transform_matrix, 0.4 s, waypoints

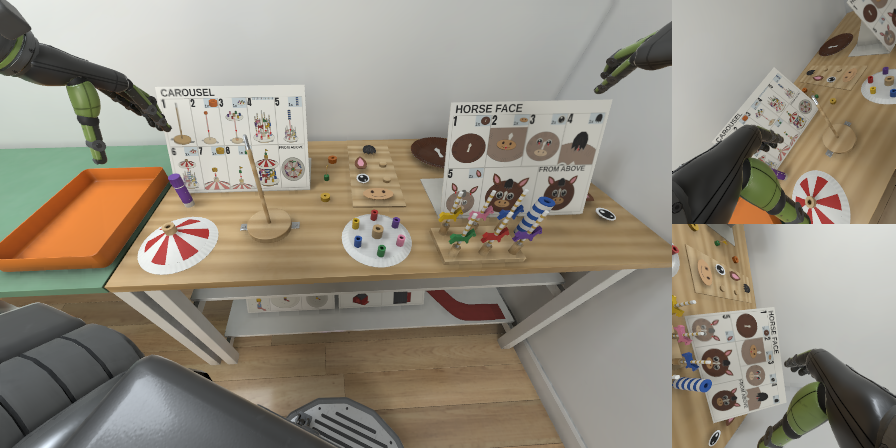R 614 -256 365, 52 -40 -75, 67 74 8, 96, tips 15 -12 123, 21 106 124, 4 106 125, -13 107 122, -28 104 102. L 330 483 301, -1 -1 -100, -100 0 1, 96, tips 15 12 123, 21 -106 124, 4 -106 125, -13 -107 122, -28 -104 102. Base. Head 21 46. Camera 96 30 498, 64 25 -72, 36 -93 0
right matrix: -0.523 0.672 0.525 0.614 0.548 0.736 -0.397 -0.256 -0.653 0.080 -0.753 0.365; gripper: 0.096; thumb: 0.015 -0.012 0.123; index: 0.021 0.106 0.124; middle: 0.004 0.106 0.125; ring: -0.013 0.107 0.122; little: -0.028 0.104 0.102
left matrix: 0.003 -1.000 -0.008 0.330 -1.000 -0.003 -0.006 0.483 0.006 0.008 -1.000 0.301; gripper: 0.096; thumb: 0.015 0.012 0.123; index: 0.021 -0.106 0.124; middle: 0.004 -0.106 0.125; ring: -0.013 -0.107 0.122; little: -0.028 -0.104 0.102
base: 0.000 0.000 0.000
head: 0.373 0.808

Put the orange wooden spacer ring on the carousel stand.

right matrix: -0.557 0.810 0.184 0.584 0.795 0.584 -0.165 -0.246 -0.241 0.055 -0.969 0.316
left matrix: 0.002 -1.000 0.000 0.330 -1.000 -0.002 -0.002 0.483 0.002 0.000 -1.000 0.300
